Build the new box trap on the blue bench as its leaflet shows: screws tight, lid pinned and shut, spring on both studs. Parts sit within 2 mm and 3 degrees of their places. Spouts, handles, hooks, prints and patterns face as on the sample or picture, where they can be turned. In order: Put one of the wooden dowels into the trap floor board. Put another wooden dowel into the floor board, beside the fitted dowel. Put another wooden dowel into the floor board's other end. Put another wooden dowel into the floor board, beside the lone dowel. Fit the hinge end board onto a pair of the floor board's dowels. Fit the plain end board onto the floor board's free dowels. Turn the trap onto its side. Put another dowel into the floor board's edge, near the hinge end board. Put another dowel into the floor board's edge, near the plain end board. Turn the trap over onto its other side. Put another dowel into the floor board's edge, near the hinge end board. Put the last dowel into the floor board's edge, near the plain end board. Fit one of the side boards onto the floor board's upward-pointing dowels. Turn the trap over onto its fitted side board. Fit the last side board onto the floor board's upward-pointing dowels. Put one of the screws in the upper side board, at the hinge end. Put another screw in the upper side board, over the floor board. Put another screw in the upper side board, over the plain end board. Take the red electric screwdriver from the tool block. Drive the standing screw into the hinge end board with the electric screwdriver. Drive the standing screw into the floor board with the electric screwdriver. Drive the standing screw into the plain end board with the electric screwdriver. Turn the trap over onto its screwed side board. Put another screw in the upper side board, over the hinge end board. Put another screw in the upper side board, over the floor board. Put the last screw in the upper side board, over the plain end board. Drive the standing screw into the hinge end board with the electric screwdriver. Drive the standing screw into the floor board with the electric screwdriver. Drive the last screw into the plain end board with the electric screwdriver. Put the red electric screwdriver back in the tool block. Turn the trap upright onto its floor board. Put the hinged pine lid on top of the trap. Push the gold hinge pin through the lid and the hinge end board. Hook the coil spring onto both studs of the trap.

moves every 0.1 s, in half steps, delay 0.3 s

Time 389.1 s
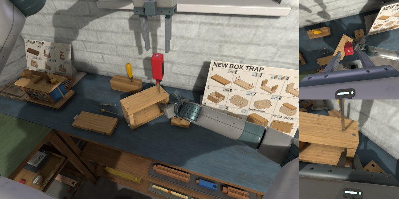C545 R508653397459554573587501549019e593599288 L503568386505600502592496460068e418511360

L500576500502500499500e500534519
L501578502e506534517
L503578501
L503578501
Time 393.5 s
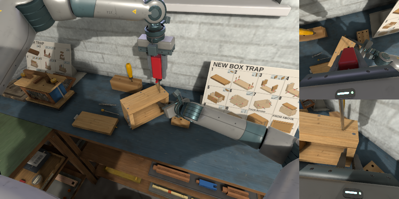C545 R508651397458553574587500550019e594599287 L504598387506599508592497460042e415522367

hold
hold
hold
L500482494
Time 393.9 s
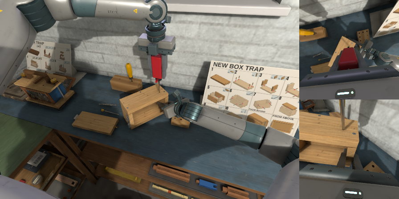C545 R507651397458553573587500550019e594599287 L504598387505600508591498460042e416522367

L504482494
L508482497493500498500
L511484496495498497500
L512486498496498495500
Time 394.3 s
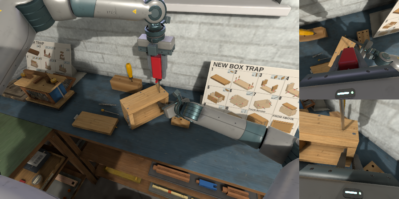C545 R507651397457553573587501550020e594599287 L504598387506599508591498459042e416522367

L512486498
L515486499497500492500
L515486499
L515486499497500491500
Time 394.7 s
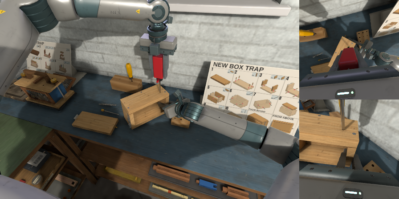C545 R508652397457553573587502550020e594599287 L505599388504600508591499459042e418523367

L516486499
L514486497496498489500
hold
hold
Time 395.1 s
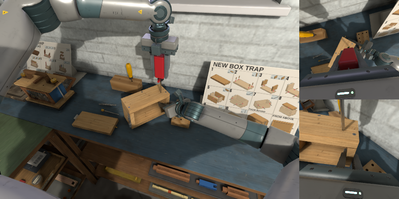C545 R508652397457554573587504549020e594598287 L506599388504600508591500459042e420523366

L507484496
hold
hold
hold
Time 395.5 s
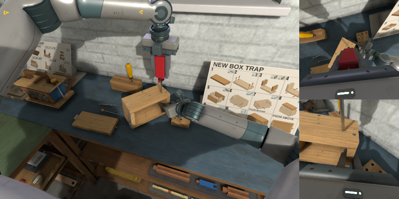C545 R509652397456554572587504549020e594598287 L507599389505599509591499459042e420523366

hold
hold
hold
hold
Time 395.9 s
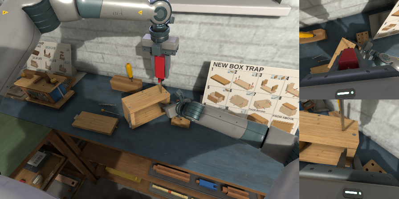C545 R509653397456554572587504549019e594598287 L507599389506599510591499459042e420523366

L506484494
R492502501 L506484492
R490504501 L501480491e497500503
R490506501 L501478489492500494500
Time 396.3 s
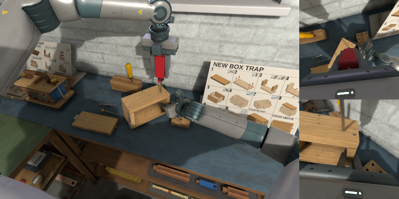C545 R508652397456554572587504549020e594598287 L507599389505599510591499459042e420523366

R492508501 L499476490
R491510499 L498472488489500498500
R494514500 L498472488
R496516501 L496470489489498498500
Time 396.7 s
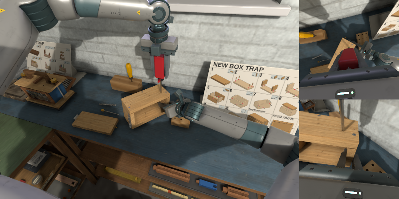C545 R508652397456553572587504550019e594598287 L507599389506599511591499459042e418522366

R496518501 L496468487
L496466487489498498500
R498520501 L494464487487500500500
hold
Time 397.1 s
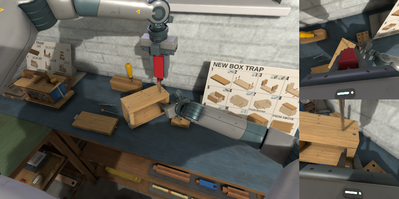C545 R508652397456552573587504550019e594599287 L506598388506599511591499459042e418521366

L496466489
L498468488487498500500
hold
hold
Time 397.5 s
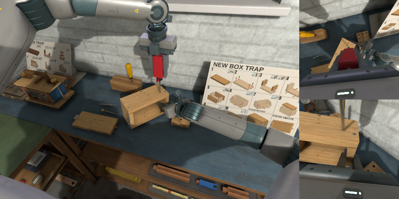C545 R507651397456552573587503550019e594599287 L505598388506599511591499459042e417521366

hold
hold
hold
hold
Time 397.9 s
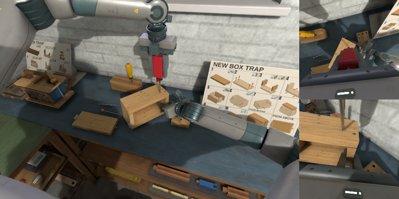C545 R507651397455552573586503550019e594599286 L505598388506599511591499459042e417521366

hold
hold
hold
R503522501 L499476490
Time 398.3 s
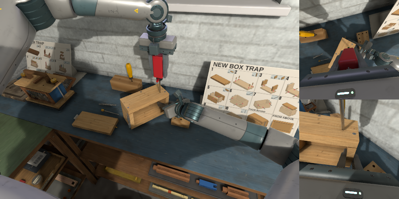C545 R507651397455551573586503550019e594599286 L505598388506599510591499459042e417521366

R501520502 L497484491491500499500
R501516502 L496494493493500498500
R499510503 L494502494496500499500
L494510496497500497500
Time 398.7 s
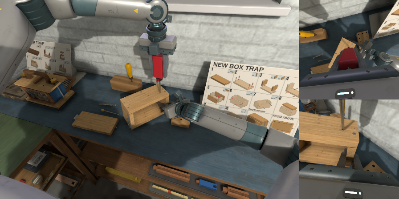C545 R507652397456552573586503550019e594599286 L505598388506599510591498459042e417521366

L494516496499500496500
L493524498499500496500
L494530500499500498500
L495532504
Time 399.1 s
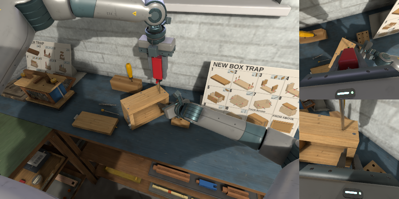C545 R508653397457553573587501550020e594599287 L505599388507599511591498458042e416522367

L499532503501498497500
L501532504
L504530505501500497500
L506530506501500496500
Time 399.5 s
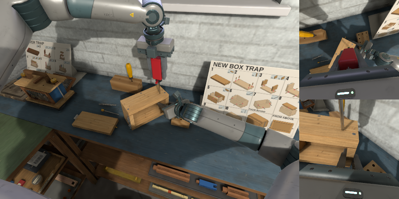C545 R508653397458552574587501549019e593600287 L504600388509599513591497458042e414522367

L509530508
L511530507500500494500
L511530509500500494500
L513530506
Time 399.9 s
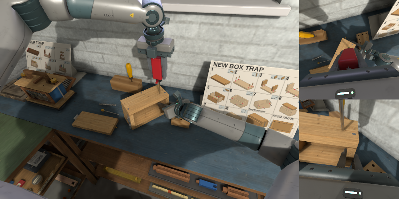C545 R508653398458552574587501549019e593600287 L504600388510599513591497458042e414522367

L513530506500500494500
hold
hold
hold
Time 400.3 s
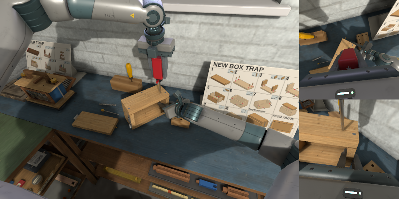C545 R508653398458552574587501549019e593600287 L505599389510598514591497458042e415522367

hold
hold
hold
hold
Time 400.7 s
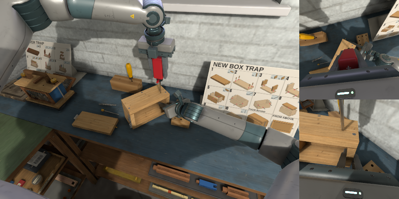C545 R509653398458553574587501549019e593599287 L506599389511598516591497458042e415522367

hold
L503526497
L498522494491498499500
L493516492490500501500
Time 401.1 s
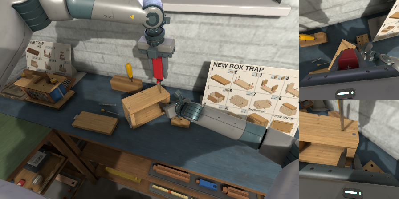C545 R509653398458553574587501549019e593599287 L506600390512598517591497458042e415522367

L490510491
L487504487489502504500
L487500487487504506500
L487494487488508508500
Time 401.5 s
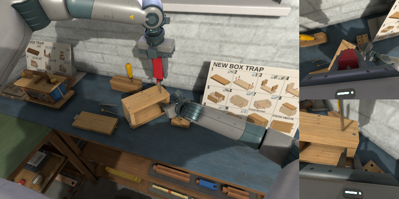C545 R509653398458553574587501549019e593600287 L506600390512598518590497457042e414522367

L490490489488512508500e513504500
L490486491490516508500e511504501
L492482488492520507500
L492480488492520507500
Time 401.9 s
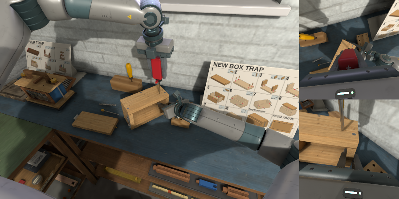C545 R507653397458553574588502548019e593601287 L505599389512598517590497456042e413521367

L492482488492518507500
hold
hold
hold
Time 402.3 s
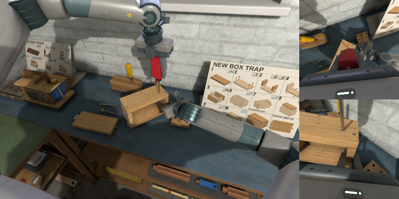C545 R508652397461553575589501546019e593602286 L504599389512598516587497451042e412521367

L495484491
hold
hold
hold
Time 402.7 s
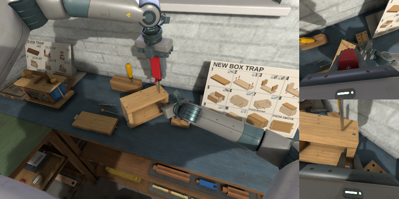C545 R507652397460553575589501546019e593602286 L504599389512598515586497449042e412521367

hold
hold
hold
R499508498
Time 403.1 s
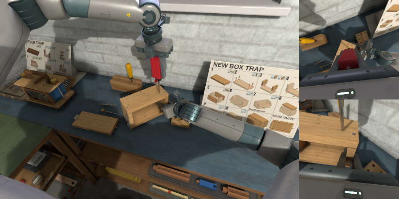C545 R507652397459553575588501547019e593601287 L504599389512598515586497448042e412521367

hold
L495484491493508504500
L495484491493510504500
L495484491493516504500
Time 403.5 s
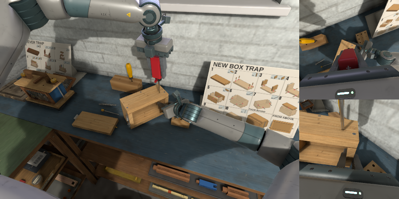C545 R507652397459553575588501548019e593601286 L504599389512598515585498448042e412521367

L495484491494520506500
L495484491494526506500
L492484490494528506500
L492484490494526506500
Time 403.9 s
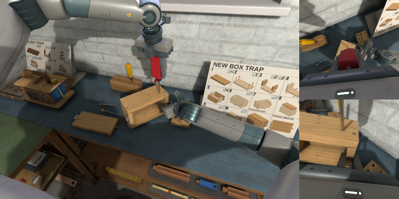C545 R508652397460553575588500547020e593601286 L504598389513598515584498445042e412521367

L492484490494522506500
hold
L494484489494516506500
hold
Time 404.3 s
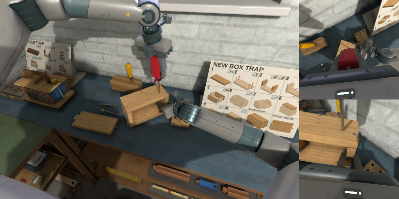C545 R508651398462552576590500544020e593603286 L504598389513598514579498439042e411522368

hold
L493484492
hold
hold
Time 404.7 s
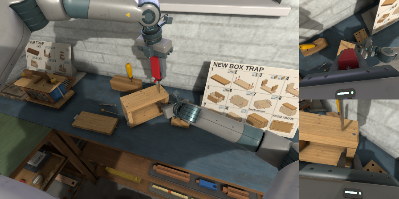C545 R508652397462553576589500545020e593603286 L504599388513598515578499437042e411522368

hold
hold
hold
hold
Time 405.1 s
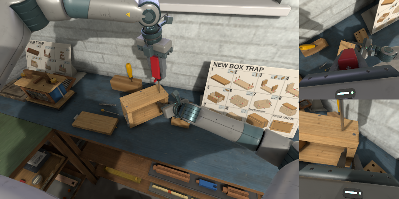C545 R508652397461553575589501546019e593602287 L504599388513598515577499436042e411522368

hold
hold
hold
hold
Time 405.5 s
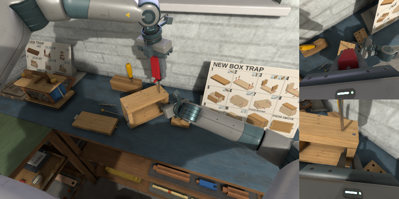C545 R508652397460553575588501547019e593601287 L504599388514598514577499436042e411522368

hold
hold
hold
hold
